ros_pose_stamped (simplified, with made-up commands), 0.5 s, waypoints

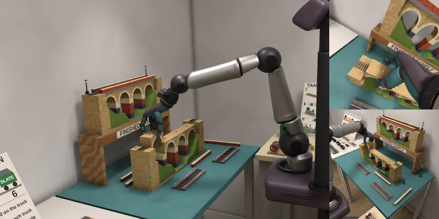R 580 232 207, 1 20 -98, 100 -3 0, 45, tips 15 16 124, 23 76 125, 6 76 125, -10 42 56, -22 42 51. Camera -161 1477 643, 46 -86 -23, -88 -46 -6
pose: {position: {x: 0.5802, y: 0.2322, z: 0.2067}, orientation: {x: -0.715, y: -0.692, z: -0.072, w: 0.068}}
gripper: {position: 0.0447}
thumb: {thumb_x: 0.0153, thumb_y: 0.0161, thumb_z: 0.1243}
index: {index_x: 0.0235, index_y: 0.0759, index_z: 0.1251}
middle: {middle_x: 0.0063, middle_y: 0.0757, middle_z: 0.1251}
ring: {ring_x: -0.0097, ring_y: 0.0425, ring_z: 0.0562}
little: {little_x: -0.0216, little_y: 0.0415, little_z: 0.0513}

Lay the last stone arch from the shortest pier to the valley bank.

pose: {position: {x: 0.5799, y: 0.2318, z: 0.1919}, orientation: {x: -0.715, y: -0.692, z: -0.072, w: 0.069}}
gripper: {position: 0.0298}
thumb: {thumb_x: 0.0162, thumb_y: 0.0371, thumb_z: 0.1203}
index: {index_x: 0.0225, index_y: 0.0653, index_z: 0.1232}
middle: {middle_x: 0.0060, middle_y: 0.0651, middle_z: 0.1222}
ring: {ring_x: -0.0098, ring_y: 0.0427, ring_z: 0.0560}
little: {little_x: -0.0213, little_y: 0.0415, little_z: 0.0512}
